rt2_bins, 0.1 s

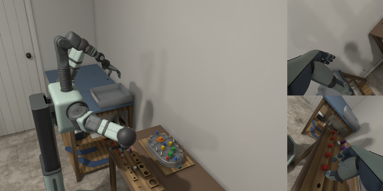R 313 -178 50, -1 0 -100, 34 94 -1, 17, tips 12 19 105, 13 61 105, 6 37 62, -8 34 55. L 462 332 347, 0 0 -100, -100 0 0, 81, tips 13 10 103, 18 -89 104, 3 -89 105, -11 -90 102. Base. Camera -140 -1276 1108, 42 78 -47, 89 -46 3

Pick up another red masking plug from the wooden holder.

0 128 128 124 128 128 128 230 128 128 128 128 127 128 128 128 128 128 128 128 128 128 128 128 128 128 0 128 128 128 128 128 128 128 128 128 128 128 128 128 128 128
